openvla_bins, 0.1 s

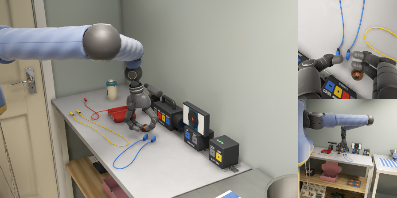R -24 135 1753, 16 94 31, -88 -1 48, 21, tips 0 -22 159, 15 21 160, -15 21 160. Camera 835, -3 -93 -37

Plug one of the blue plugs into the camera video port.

128 129 128 128 128 128 35 128 128 128 128 128 128 128 128 128
